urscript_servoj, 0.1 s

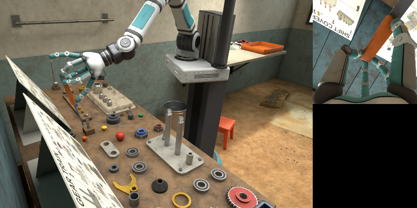R joints -43 33 95 -113 32 62, 706 441 280, 91 19 -36, -5 93 36, 21, tips 0 -17 144, 90 -29 145, 12 20 145, -9 12 144, -89 -29 145. Torso joints 652. Base. Camera 588 1258 572, -24 -86 -45, -97 25 4
servoj([-0.7545, 0.5846, 1.6512, -1.9768, 0.5557, 1.0818])
rq_move(221)
set_thumb([0.000, -0.017, 0.144])
set_index([0.090, -0.029, 0.145])
set_middle([0.012, 0.020, 0.145])
set_ring([-0.009, 0.012, 0.144])
set_little([-0.089, -0.029, 0.145])
set_torso([0.652])
set_base([0.000, 0.000, 0.0000])

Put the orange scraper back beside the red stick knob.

servoj([-0.7422, 0.5479, 1.6165, -1.6559, 0.4659, 0.7676])
rq_move(246)
set_thumb([0.002, 0.010, 0.123])
set_index([0.089, -0.029, 0.145])
set_middle([-0.013, -0.016, 0.104])
set_ring([0.005, 0.009, 0.138])
set_base([0.000, 0.000, 0.0003])
